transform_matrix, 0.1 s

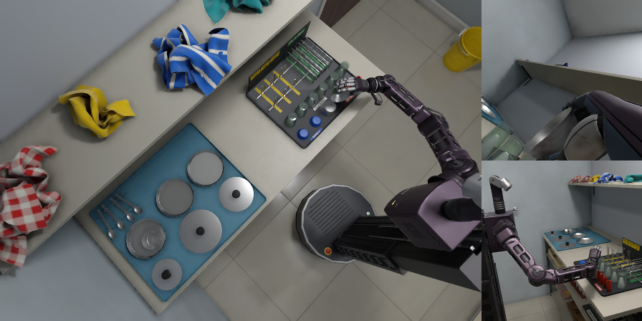R 569 -190 150, 46 72 -52, 26 45 86, 67, tips 18 4 105, 18 90 104, 2 76 106, -11 90 102, -24 88 86. Base. Camera 434 502 1290, 16 -14 -98, -64 -76 0
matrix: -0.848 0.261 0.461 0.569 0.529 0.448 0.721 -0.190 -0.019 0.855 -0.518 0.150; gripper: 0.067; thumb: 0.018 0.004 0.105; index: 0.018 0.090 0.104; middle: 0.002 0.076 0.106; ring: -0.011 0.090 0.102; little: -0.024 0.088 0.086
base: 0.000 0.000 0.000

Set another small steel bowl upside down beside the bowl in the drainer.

matrix: -0.868 0.148 0.475 0.569 0.468 0.568 0.678 -0.174 -0.169 0.810 -0.562 0.152; gripper: 0.052; thumb: 0.017 0.022 0.104; index: 0.018 0.089 0.104; middle: 0.003 0.062 0.104; little: -0.023 0.088 0.086
